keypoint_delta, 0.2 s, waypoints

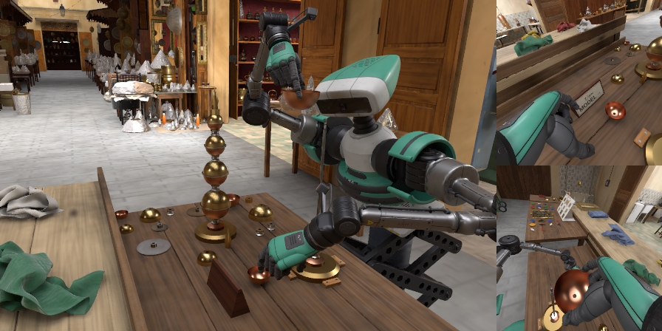R 132 86 943, 41 91 -11, -25 0 -97, 60, tips 15 -4 125, 15 97 126, 6 45 62, -10 42 56, -22 42 51. L 83 466 748, -3 91 41, 100 0 8, 50, tips 15 -2 125, 15 -91 126, 7 -44 74, -10 -40 66, -21 -39 59. Base. Camera 578, 1 29 96, 100 -2 0

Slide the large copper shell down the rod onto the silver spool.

R512500496495501485503501515t501522502i501479502m500500500r500500501l500500500 L500500500496500500505500500t500500500i500500500m500500500r500500500l500500500 B500500500
